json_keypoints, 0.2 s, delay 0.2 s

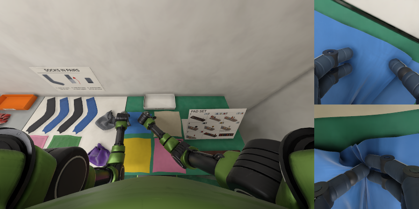R 475 93 814, -3 1 -100, -100 2 3, 0, tips 0 -5 141, 12 6 144, -12 7 144. L 473 270 820, -3 -1 -100, 94 34 -3, 48, tips 0 39 147, 12 -26 147, -12 -26 147. Base. Head 0 58. Camera 101 1 1729, 53 0 -85, 0 -100 0
{"right": {"points": [478.2, 92.1, 934.1, 485.0, 92.5, 813.9, 465.0, 92.9, 814.4], "thumb": [0.0, -4.9, 141.1], "index": [11.5, 6.2, 143.8], "middle": [-11.5, 6.7, 143.7]}, "left": {"points": [476.0, 270.7, 939.9, 505.2, 281.4, 819.0, 440.9, 258.0, 820.9], "thumb": [0.0, 39.2, 147.3], "index": [11.5, -26.2, 146.9], "middle": [-11.5, -26.4, 146.7]}, "base": [0.0, 0.0, 0.000], "head": [0.001, 1.013]}

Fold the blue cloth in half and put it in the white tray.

{"right": {"points": [478.6, 91.9, 932.7, 485.6, 92.3, 812.5, 465.6, 92.8, 813.0], "thumb": [0.0, 12.9, 130.7], "index": [11.5, -9.6, 136.6], "middle": [-11.5, -8.2, 136.5]}, "left": {"points": [476.1, 271.4, 940.0, 508.7, 282.9, 819.0, 437.2, 257.6, 821.1], "thumb": [0.0, 41.5, 145.9], "index": [11.5, -30.6, 146.8], "middle": [-11.5, -30.8, 146.6]}, "base": [0.1, 0.0, 0.000]}
